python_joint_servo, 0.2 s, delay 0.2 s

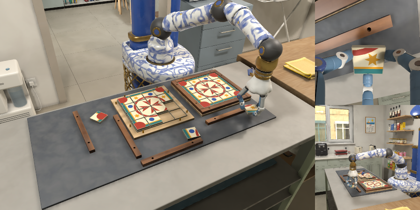R joints -36 61 -58 62 48 79 -52, 645 105 58, 0 -1 -100, 77 63 -1, 50, tips 0 -35 147, 31 20 147, -22 14 146. Torso joints 521. Base. Camera 1179 -601 680, -70 37 -61, 46 89 1
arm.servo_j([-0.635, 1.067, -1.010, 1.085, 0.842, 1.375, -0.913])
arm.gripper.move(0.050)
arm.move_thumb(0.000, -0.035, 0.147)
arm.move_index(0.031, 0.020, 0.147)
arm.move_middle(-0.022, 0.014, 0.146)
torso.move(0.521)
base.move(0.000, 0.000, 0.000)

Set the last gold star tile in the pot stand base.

arm.servo_j([-0.643, 0.945, -1.067, 1.379, 0.773, 1.265, -1.237])
arm.gripper.move(0.034)
arm.move_thumb(0.000, -0.028, 0.146)
arm.move_index(0.024, 0.014, 0.145)
arm.move_middle(-0.020, 0.012, 0.145)
